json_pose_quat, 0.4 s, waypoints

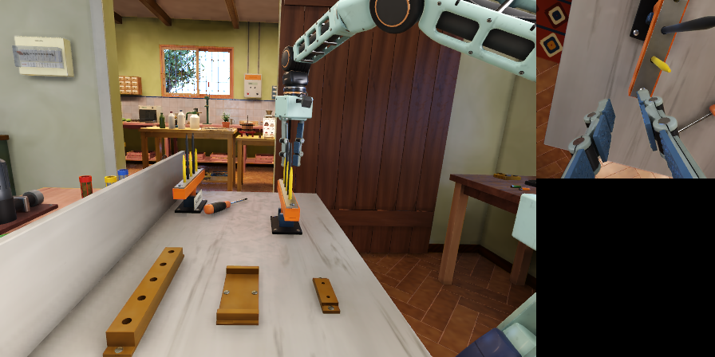R 512 -429 160, 0 0 -100, 73 68 0, 30. Base. Camera 457 424 293, 14 -97 -22, -99 -15 3
{"arm": {"position": [0.512, -0.429, 0.160], "rotation": [0.000, 0.398, 0.917, 0.001], "gripper": 0.030}, "base": [0.000, 0.000, 0.000]}

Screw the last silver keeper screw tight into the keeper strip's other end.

{"arm": {"position": [0.464, -0.464, 0.199], "rotation": [-0.003, 0.398, 0.917, 0.000], "gripper": 0.080}}
